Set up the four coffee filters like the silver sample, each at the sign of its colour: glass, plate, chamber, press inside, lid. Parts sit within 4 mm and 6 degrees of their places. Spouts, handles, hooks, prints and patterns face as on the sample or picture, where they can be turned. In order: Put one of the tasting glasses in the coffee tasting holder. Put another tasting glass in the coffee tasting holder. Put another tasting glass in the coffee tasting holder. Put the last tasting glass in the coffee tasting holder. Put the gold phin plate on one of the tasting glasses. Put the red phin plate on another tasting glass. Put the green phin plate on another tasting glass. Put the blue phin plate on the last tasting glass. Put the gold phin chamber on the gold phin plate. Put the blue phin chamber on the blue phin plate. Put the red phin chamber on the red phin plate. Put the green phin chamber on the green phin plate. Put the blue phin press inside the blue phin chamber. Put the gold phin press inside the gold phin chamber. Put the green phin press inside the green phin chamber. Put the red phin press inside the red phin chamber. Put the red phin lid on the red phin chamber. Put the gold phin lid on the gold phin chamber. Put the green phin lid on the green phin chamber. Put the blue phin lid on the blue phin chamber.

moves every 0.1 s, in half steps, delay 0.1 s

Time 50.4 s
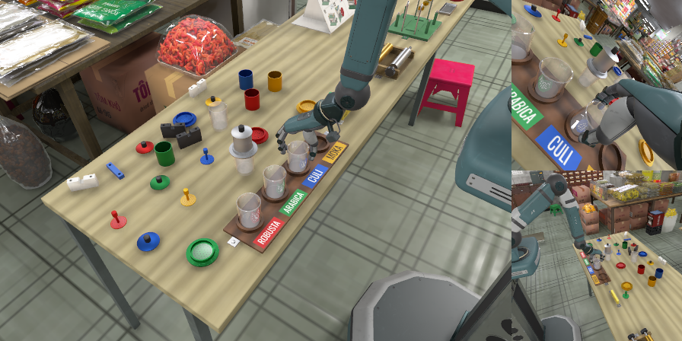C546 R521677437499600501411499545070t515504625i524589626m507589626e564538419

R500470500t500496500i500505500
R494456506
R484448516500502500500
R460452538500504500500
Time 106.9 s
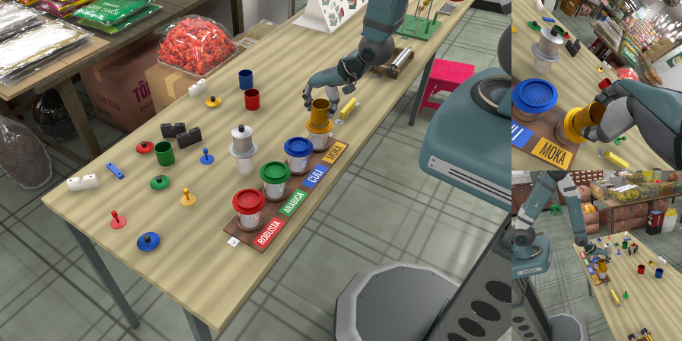C546 R537661460499600501423499564042t515517624i524574626m506575625e572522435

R500514500
hold
R500502500
hold
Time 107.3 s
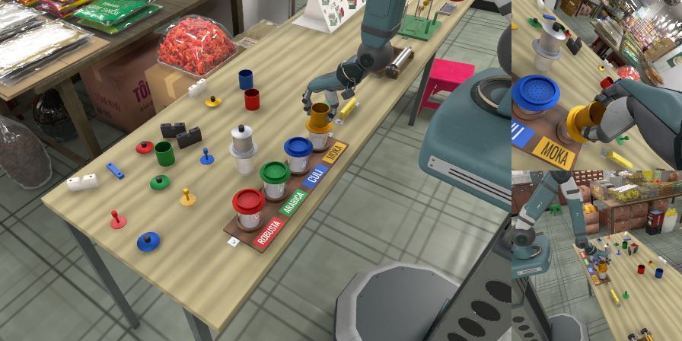C546 R537664460499600501423499564042t515517624i524574626m506575625e570524436

hold
Rt500505500i500497500m500498500
R500502500t501500500i500500501m500499500
Rt500498500i500502500m500502500
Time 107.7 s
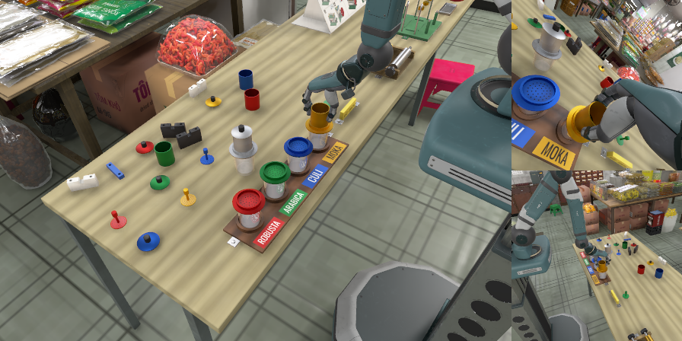C546 R537664460499600501423499564043t515517625i524575626m506576625e570524436

Rt500496500i500504500m500504500
Rt500490500i500512499m500511500
Rt500488500i500513500m500512500
Rt500492500
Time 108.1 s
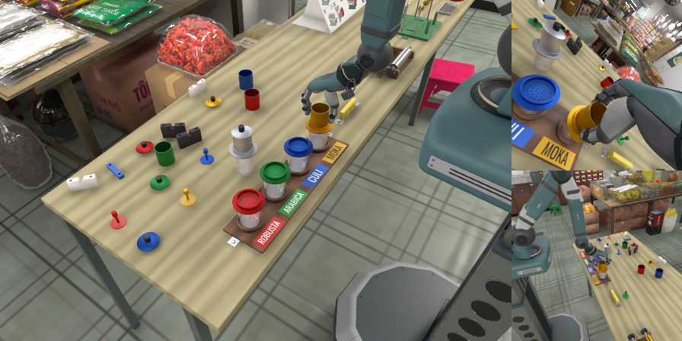C546 R537664459499600501423499564062t515508625i524585626m506585625e570524436

Ri499504500m500504500
Rm500501500
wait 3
R500498500i500499500
R500494500
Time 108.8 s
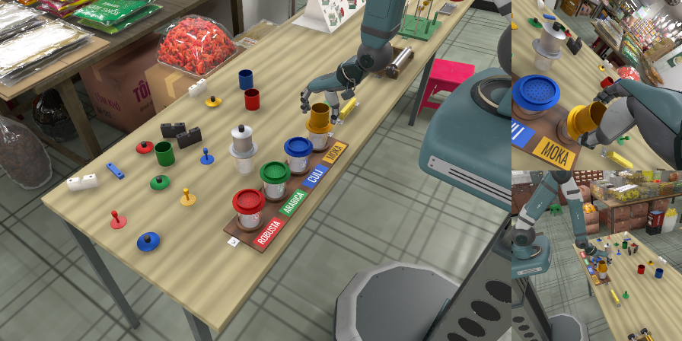C546 R537664460499600501423499564070t515505625i523589626m506589625e570524436

R502486501
R503474499
R499460502
R494448508500502500500
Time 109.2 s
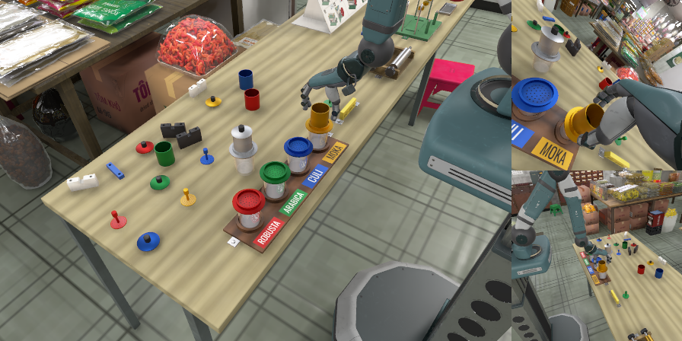C546 R537660460499600501424499564069t515505625i523589626m506589625e572522435

R480448530
R463456559500506500500
R447474583500508500500
R440494597500508500500
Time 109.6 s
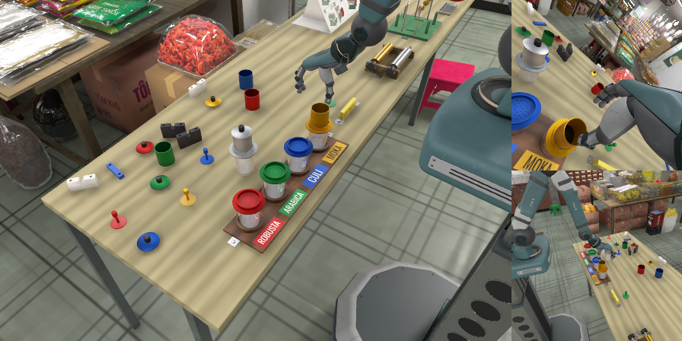C546 R530650470499600501426499567069t515505625i523588626m506589625e579516431

R438508600502506501500
R438516600502506501500
R438520600502506501500
R438526600500506500500
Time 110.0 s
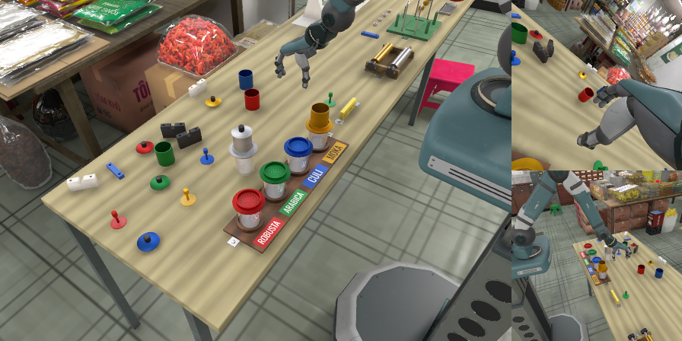C546 R517653490499600501429499570069t515505625i523588626m506589625e573525440

R439530599502506501500
R440532597502504501500
R440534597502504501500
R440536597502504501500
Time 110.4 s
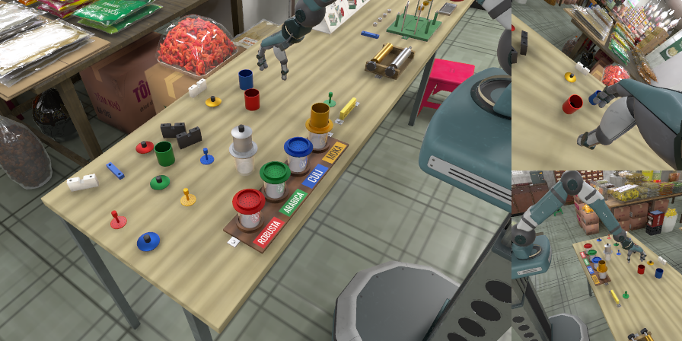C546 R504659510500600500431499573069t515505625i523588626m506589625e566539450

R441538595502504501500
R441540595
R441544593502502501500
R443546589502504501500
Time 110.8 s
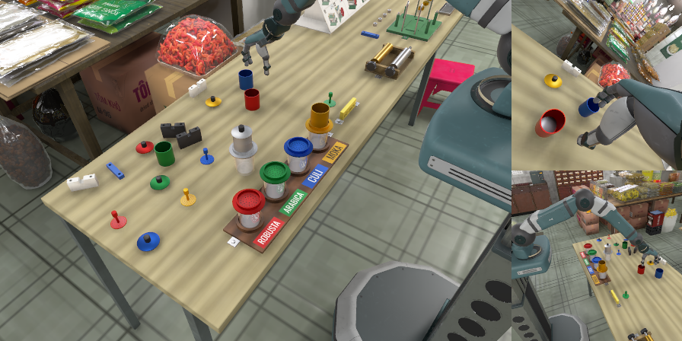C546 R492667529500600500433500574069t515505625i523588626m506589625e560560459

R453542574
R470536552
R483524529
R492512512
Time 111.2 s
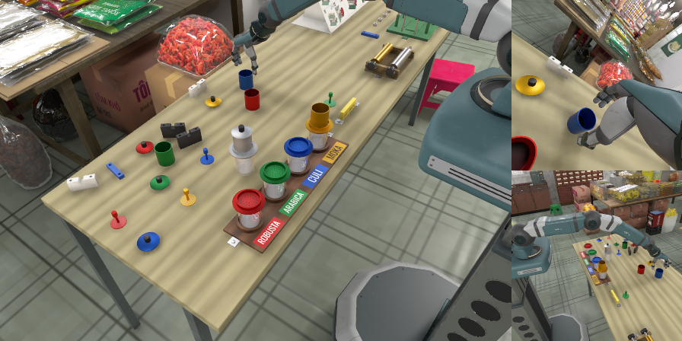C546 R485675541500600500434500575069t515505625i523588626m506589625e559581463

hold
hold
hold
R500518500t500503500i500497500m500495500
R500536500
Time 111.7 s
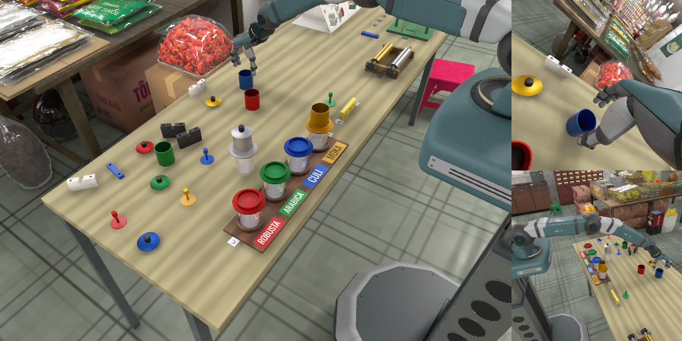C546 R484675541499600501434499575069t515505625i523588626m506589625e558583463

R500546500t500503500i500497500m500495500
R500542500t500503500i500497500m500495500
R500532500t500503500i500497500m500495500
R500520500t500503500i500497500m500495500
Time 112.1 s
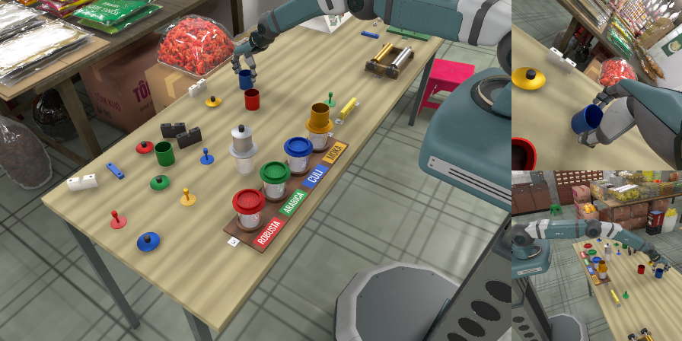C546 R484684541499600501434499575060t515508625i523584626m506582625e558591463

R500510500502500501500t500503500i500496500m500495500
Rt500504500i500496500m500495500
Ri500496500m500495500
Rt500504500i500495500m500495500
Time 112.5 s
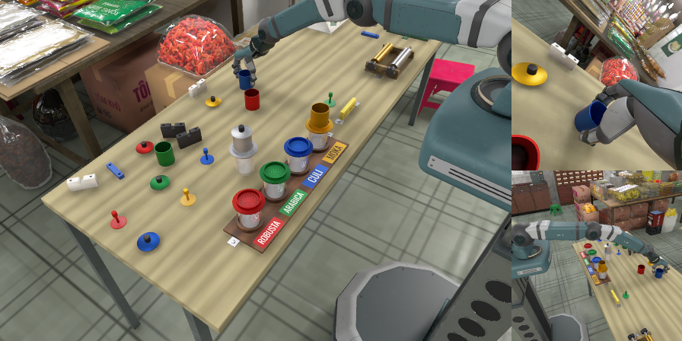C546 R484686541499600502434498575051t515512625i523580626m506576625e559592463

Rt500504500i501495500m500495500
Rt500504500i501494500m500498500
Rt500499500i500494500m500500499
Ri500493500
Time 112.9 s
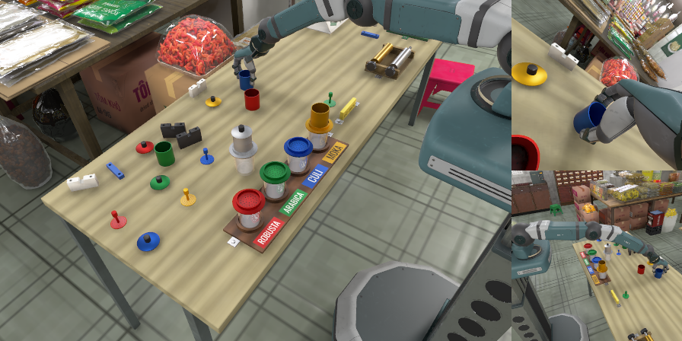C546 R484686541499600502434498575045t515514625i524574626m506573626e559592463

Rt500503499i500498499m500498499
Rt500509499i500498499m500496500
Rt501514498i499497498m500495499
Ri499495499m500495499
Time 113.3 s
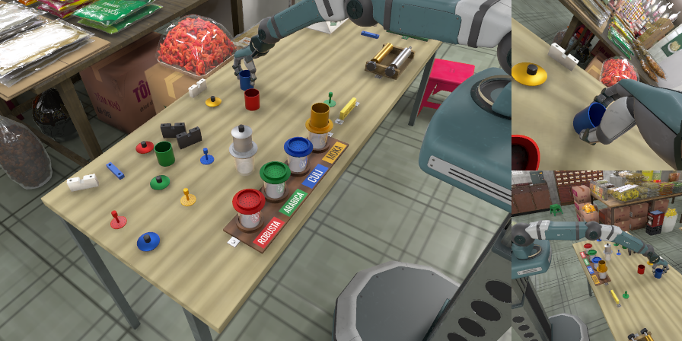C546 R484686541499600501434498575043t515514624i524572625m506572625e559592463

Rt501512499i499494499m500494499
hold
hold
R501474498m500494498
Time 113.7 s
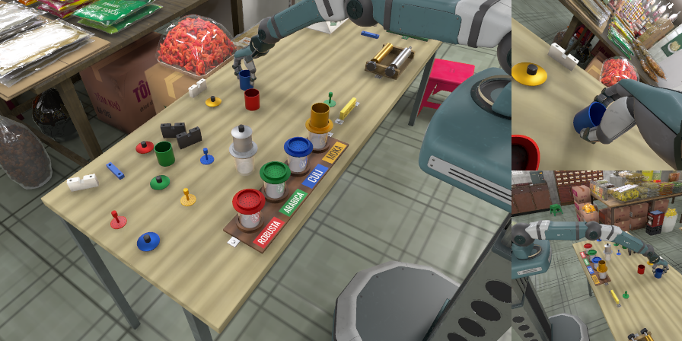C546 R484686541499600502434498575042t516515624i524572625m506572625e559592463

R502446494
R506418480
R515410460500498500500
R523416436498496499500
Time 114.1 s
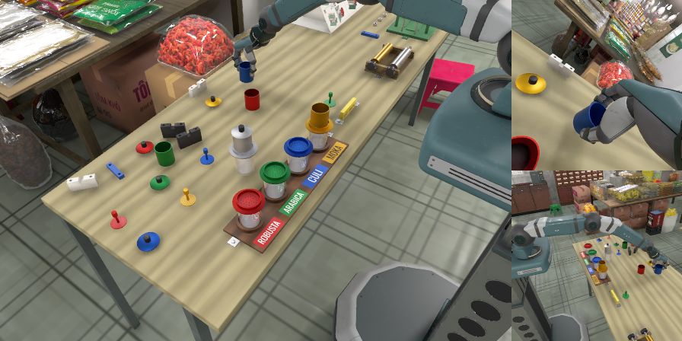C546 R486672537498600502433498575042t516514624i524572625m506572625e559572462

R529436416498494499500
R534462402498494499500
R535480393498492499500
R537496390498492499500
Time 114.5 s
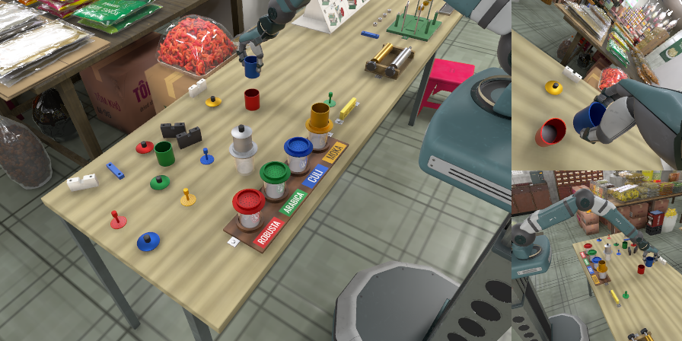C546 R493662519498600502430498572042t516514624i524572625m506572625e561549454

R537506390498490499500
R537512390498490499500
R536512392498490499500
R536510392498490499500
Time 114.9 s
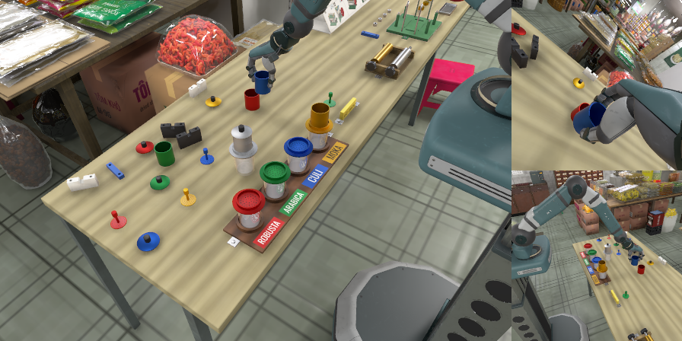C546 R501664497498600502426498567042t516514624i524572625m506572625e562539446

R534506391498488499500
R534498391498488499500
R536490392498486499500
R535480393500486500500
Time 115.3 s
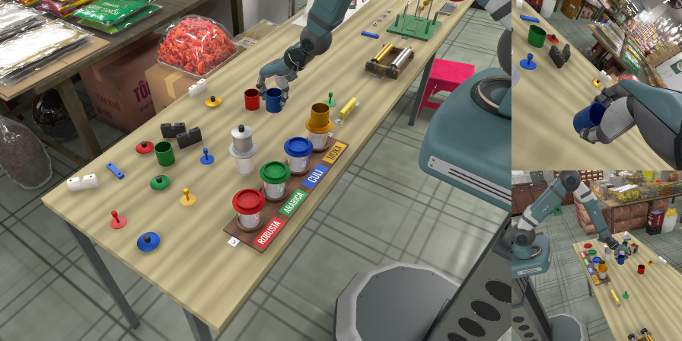C546 R507664477498600501421498561042t516514624i524572625m506572625e563533440

R534474395500486500500
R534468395498484499500
R534468395498484499500
R532480398498482499500
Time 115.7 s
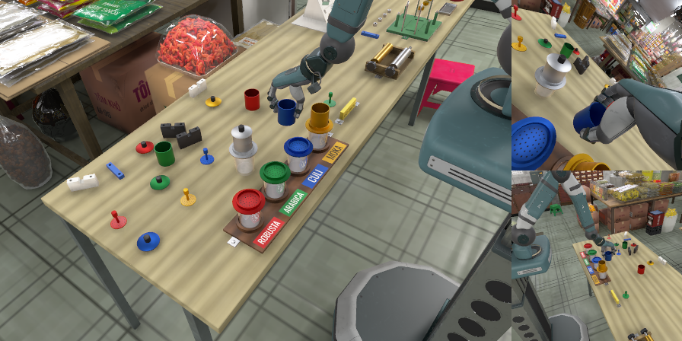C546 R516657454498600501414498551042t516514624i524572625m506572625e567521427

R530496405498482499500
R522510428498486499500t499512498
R513514451498492499500
R505512474498496499500
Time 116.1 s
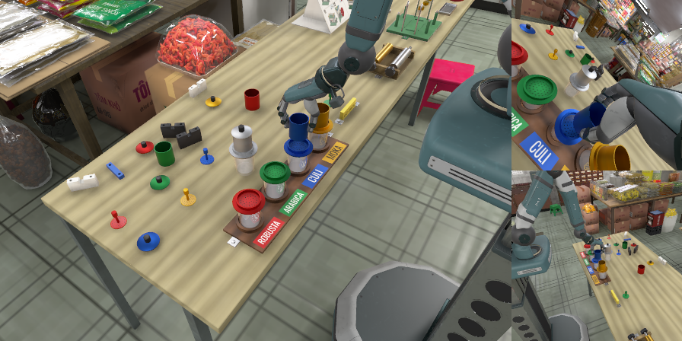C546 R521658439499600501409498542042t515515624i524572625m506572625e567520422

hold
hold
hold
R497500501
R494502501
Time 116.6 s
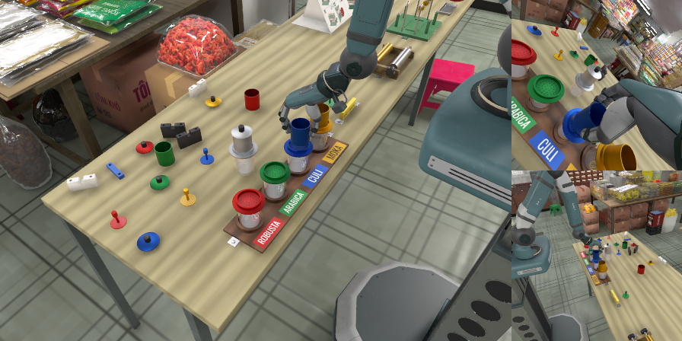C546 R521659438499600500409499542042t515515624i524572625m506572625e566520421

R496506502
R499512502t501512499i499495499m500493498
R500516500
R500518500
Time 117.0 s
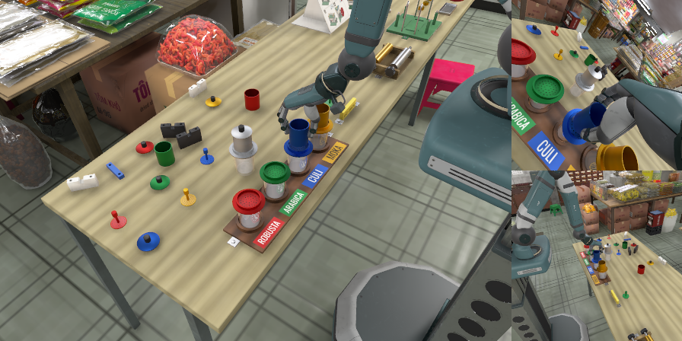C546 R521661438499600500409499542042t515514624i524572625m506572625e564522422

R500518500
R500514500
hold
R500502500
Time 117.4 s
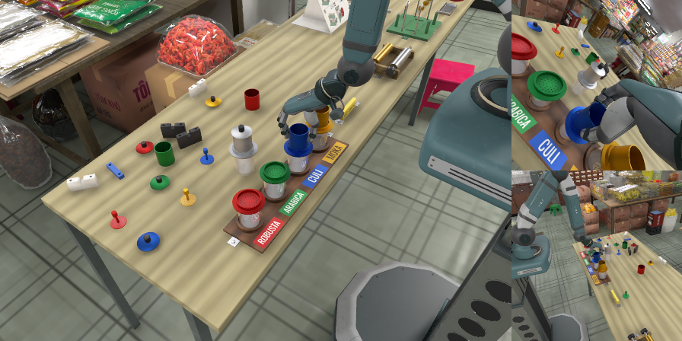C546 R520664438499600500409499542042t515514624i524572625m506572625e562524423

hold
hold
hold
Rt501509499i500496499m500495498
Rt500503500i500499500m500498500
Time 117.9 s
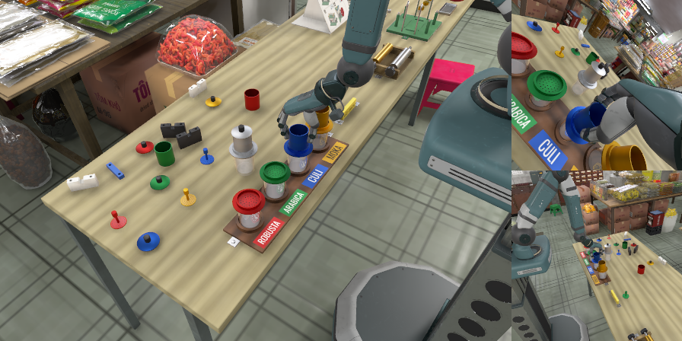C546 R520664438499600500409499542042t515514624i524572625m506572625e561524423

Rt500499500i500501500m500501500
Rt500497500i500503500m500503500
R500498500t500495500i500505500m500505500
R500492500t500487500i500517500m500517500
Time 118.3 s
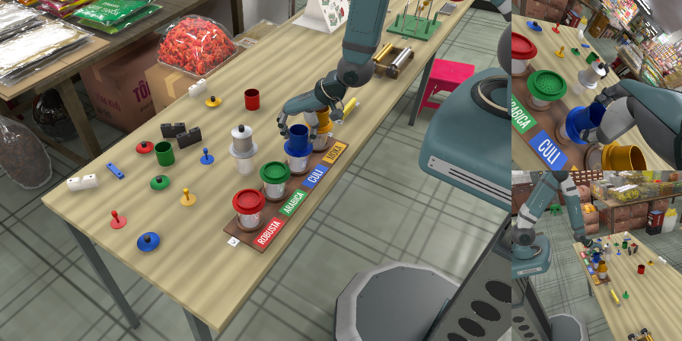C546 R520664438499600500409499542049t515511624i524575625m506575625e562524423

R500480500t500492500i500514500m500515500
R500468500t500496500m500510500
R499454504t500501500
R496446514502502501500
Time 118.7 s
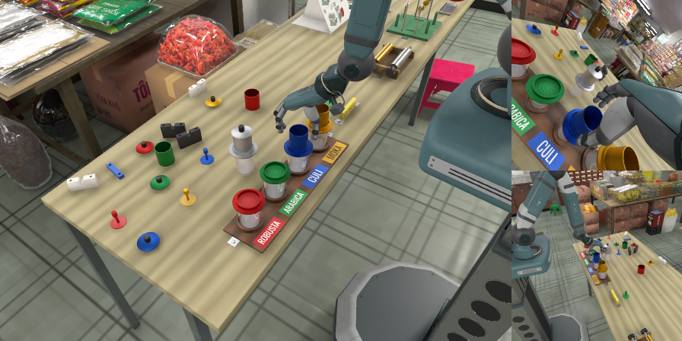C546 R520658438499600501409499542070t515504625i524589625m506589625e567519421

R484452542500508500500t500501500
R471464572500514500500
R461486594500516500500
R459504605500518500500
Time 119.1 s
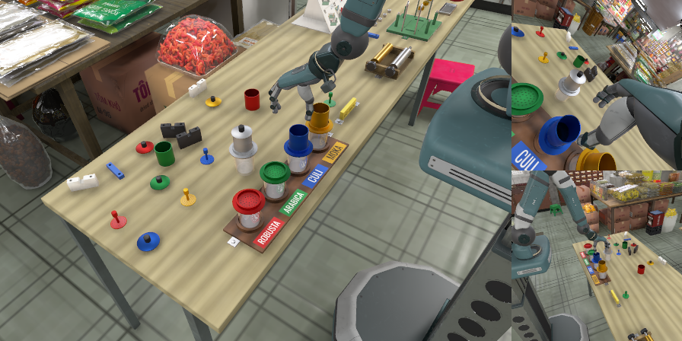C546 R515650451499600501413498549069t515504625i524589625m506589625e572517423

R460518608500516500500
R460524608500516500500
R461530606502514501500
R461534606502512501500
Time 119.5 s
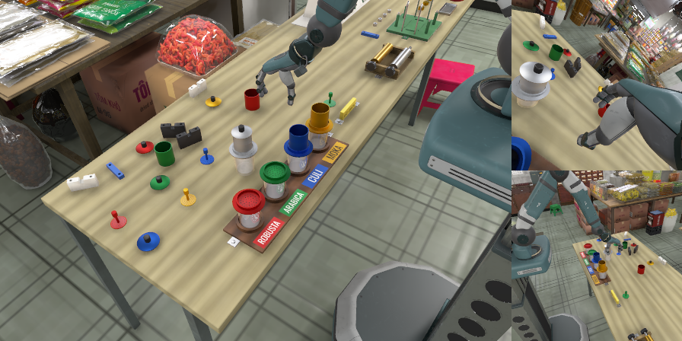C546 R506655472499600500419499559069t515504625i524589625m506589625e567525433

R460538603502512501500
R460542603502510501500
R462544600502510501500
R462546600502510501500
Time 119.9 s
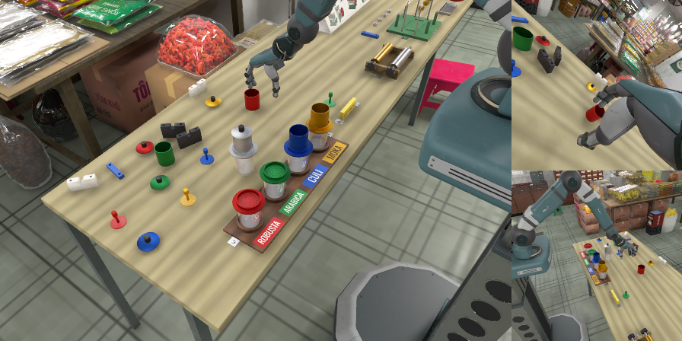C546 R498663492499600501424499565069t515504625i524589625m506589625e561538444

R464548594502508501500
R468550584502506501500
R477542564502504501500
R485532540502504501500
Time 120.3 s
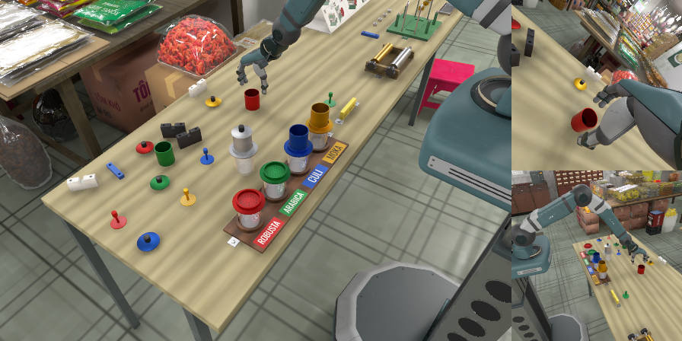C546 R491673509499600501427499568069t515504625i524589625m506589625e557553453

R494518520
hold
hold
hold
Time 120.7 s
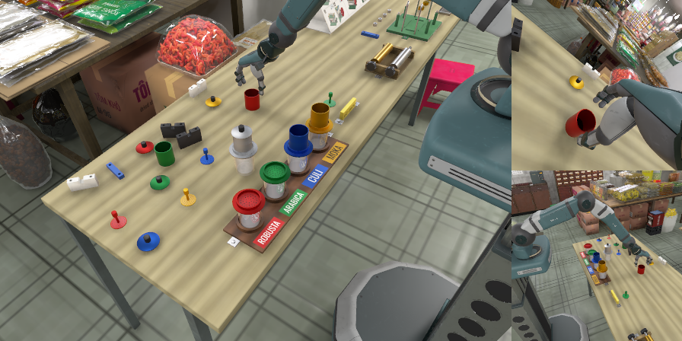C546 R490675512499600501428498569069t515504625i524589625m506589625e557557454

R501516498t500504500i500495500m500495500
R499534497
R498546499t500504500i500495500m500495500
R499542502t500504500i500495500m500495500
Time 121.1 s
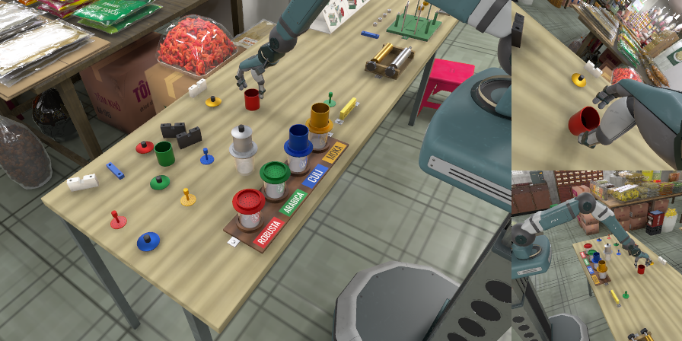C546 R490681512499600501427498569061t515508625i524584625m506584625e556561455

R501532498t500504500i500495500m500495500
R501520498t500504500i500495500m500495500
R500508500t500504500i500495500m500495500
Rt500504500i500495500m500495500
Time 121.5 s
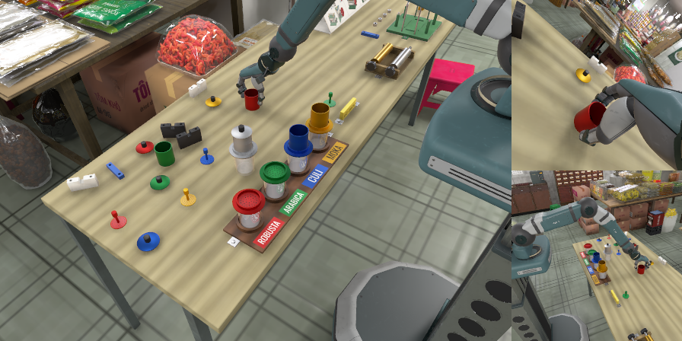C546 R490685512499600501427498569051t515512625i524578625m506578625e555565456

R500500500t500504500i500495500m500495500
Rt500504500i500495500m500495500
Rt500499500i500495500m500498500
Rt500503500i499499500
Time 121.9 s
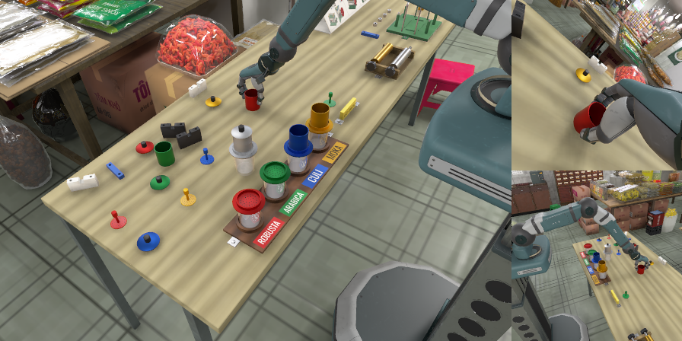C546 R490685512499600501427498569045t515514625i524573626m506574626e555565456

Rt500508499i499499500m500498499
Rt501513498i499497499m500496498
R500496500
R502476497t501511499i500494499m500493499
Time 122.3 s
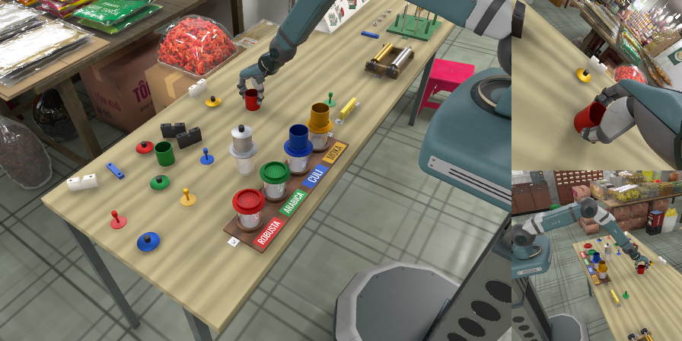C546 R490685512499600501427498569043t515516624i524574625m506574625e555565456

R506452487500498500500i500493499m500493499
R513432466500496500500
R522426442500494500500i499494499
R527428424498494499500
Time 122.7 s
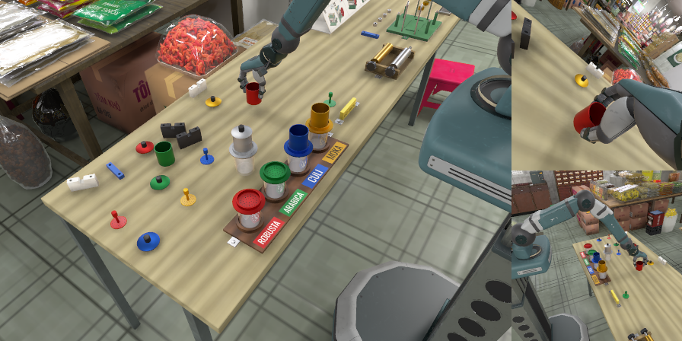C546 R493673505498600502426498567043t515515625i524573625m506573625e557551451

R527434412498492499500
R526442407498490499500
R524446406500488500500
R521450401498488499500
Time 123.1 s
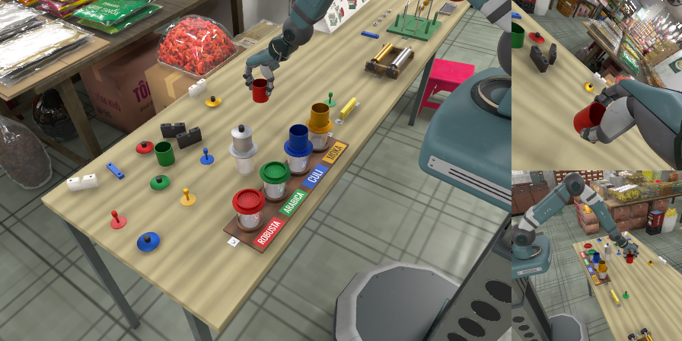C546 R498661487498600502422497562043t515515625i524573625m506573625e562535441

R517452398498486499500
R514456396498484499500
R511458394498482499500
R506462391498482499500
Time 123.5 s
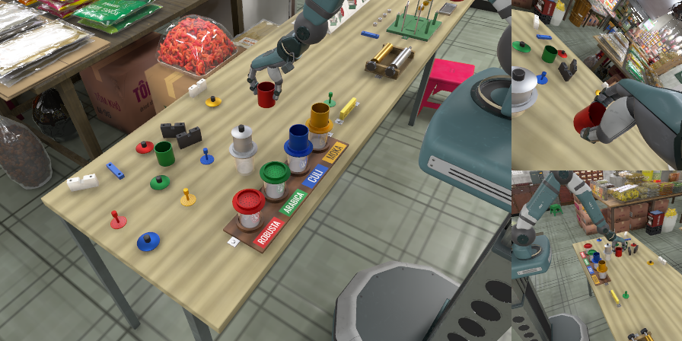C546 R502652467498600502416498553043t515515625i524573625m506573625e566523430

R502464389498480499500
R498468388498478499500
R495472389500476500500
R489476387500476500500
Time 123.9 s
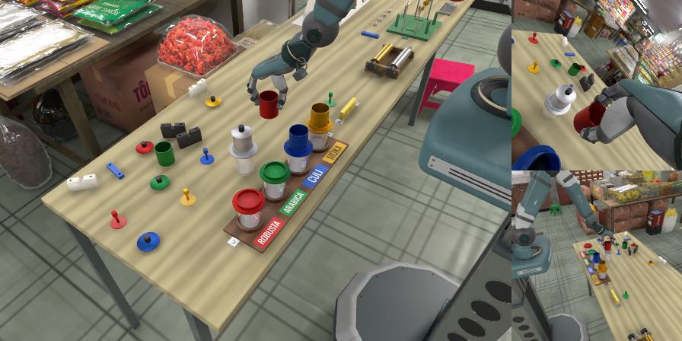C546 R502645445498600501408498540043t515515625i524573625m506573625e571516418

R484480386498474499500
R480484386498474499500
R478490385498474499500
R471498385497474501500
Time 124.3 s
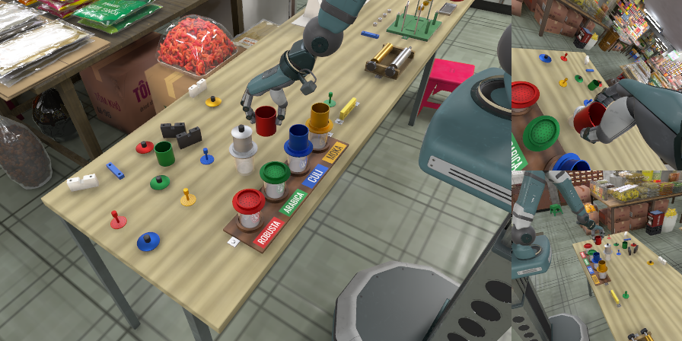C546 R499641423499600501403498523043t515515625i524573625m506573625e572513409

R468506385499474502500
R465522390500474500500
R465536397500476500500
R468558414498482499500
